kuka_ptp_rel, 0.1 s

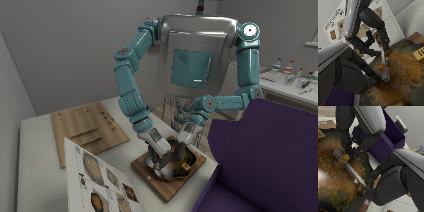R joints 73 12 -79 44 94 -47 -47, 614 -50 864, 5 -2 -100, 39 92 1, 3, tips 16 35 123, 16 60 124, 7 44 70. L joints 40 13 -55 87 0 -55 45, 565 14 856, 27 -10 -96, -92 27 -29, 0, tips 13 -46 121, 18 -55 126, 7 -44 68. Torso joints 339. Base. Camera 953 16 1288, -85 -18 -50, -24 97 5

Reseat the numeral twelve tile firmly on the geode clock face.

R: PTP_REL {A1 0.17, A2 0.28, A3 -0.05, A4 0.57, A5 -0.16, A6 -0.12, A7 0.47}
R: GRIP(10.9)
R: SET_thumb({thumb_x 0.0, thumb_y -7.0, thumb_z 1.0})
R: SET_index({index_x 0.0, index_y 6.1, index_z 1.0})
R: SET_middle({middle_x 0.0, middle_y 0.0, middle_z 1.0})
L: SET_thumb({thumb_x 0.1, thumb_y 1.0, thumb_z 0.1})
L: SET_index({index_x 0.4, index_y -0.8, index_z 0.9})
L: SET_middle({middle_x 0.0, middle_y 0.0, middle_z -2.1})
